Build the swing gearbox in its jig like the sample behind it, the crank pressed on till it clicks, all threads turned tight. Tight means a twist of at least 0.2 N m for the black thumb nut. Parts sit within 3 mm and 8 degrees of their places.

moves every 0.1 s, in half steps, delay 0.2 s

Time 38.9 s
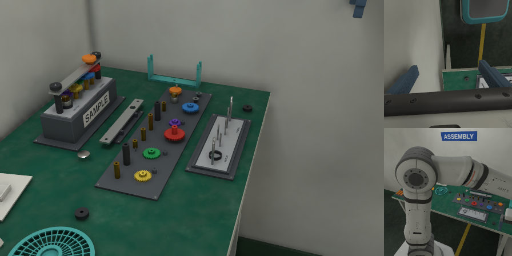C533 R607572501500600500476500403110e630476419

hold
B504500500
B513500500
B524500500
B533500500
B540500499
B543500499
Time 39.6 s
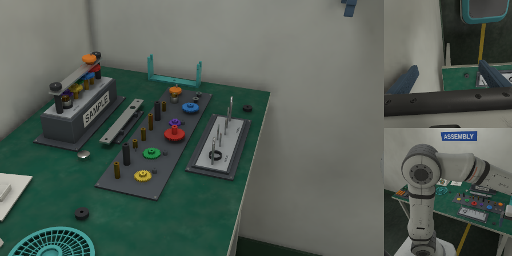C533 R598572503499600500476500403110e621476421

B541500499
B535500499
B526500499
B515500499
hold
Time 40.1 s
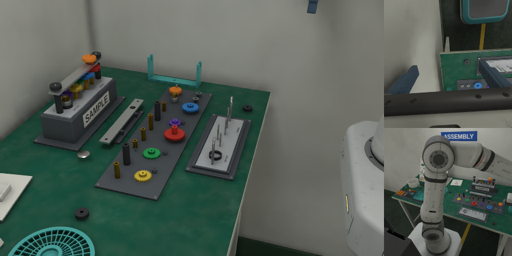C533 R579572508500600500476500403110e602476426

hold
hold
hold
R482506491500500500460 B500500500
R462512479500502500460
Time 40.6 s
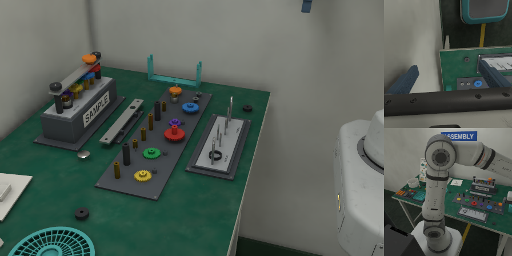C533 R577572508500600500475500403110e600476426

R437518466500502500460
R423522459500502500460
R416524457500502500460
R415526455500502500460
R415526455500502500460
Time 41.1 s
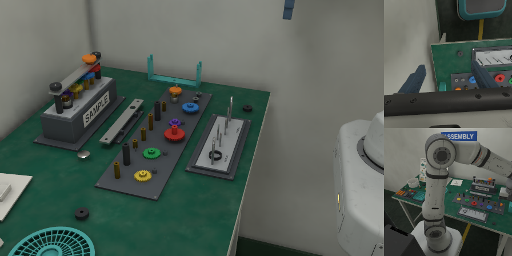C533 R561577499500600500474500404073e596476425

R417526454498502501460
R415528455
R415528455
R415526455501502502500
R415524455
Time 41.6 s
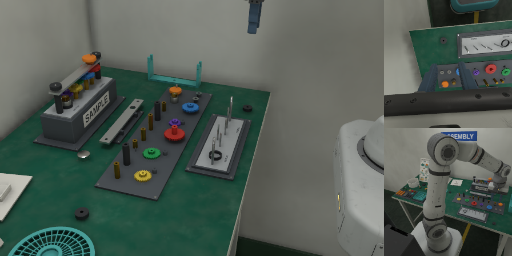C533 R538584487500600500473500404028e588478426

R416524457498502501500
R416526457498502501500
R415526455
R415526455500502500500
R416526457
